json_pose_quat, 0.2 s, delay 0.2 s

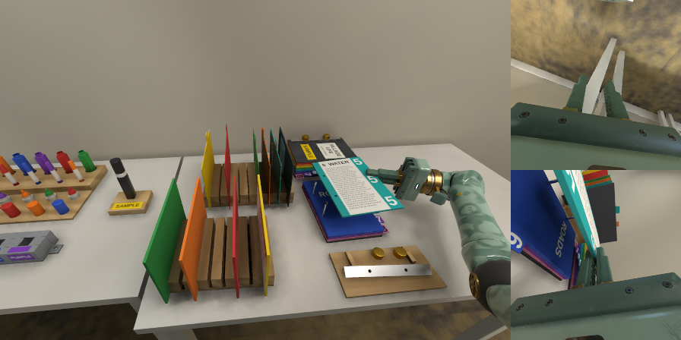R 574 -431 954, 49 87 -6, 0 6 100, 5. L 294 149 662, 19 -22 -96, 8 97 -21, 28. Base. Head -12 37. Camera 172 -19 1336, 78 -17 -61, -21 -98 0
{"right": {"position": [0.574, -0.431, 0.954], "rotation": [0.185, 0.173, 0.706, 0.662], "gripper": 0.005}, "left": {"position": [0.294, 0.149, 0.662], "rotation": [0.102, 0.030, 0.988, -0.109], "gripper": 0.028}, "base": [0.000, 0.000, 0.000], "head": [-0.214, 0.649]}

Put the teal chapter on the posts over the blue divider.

{"right": {"position": [0.574, -0.430, 0.951], "rotation": [0.184, 0.174, 0.706, 0.661], "gripper": 0.000}}
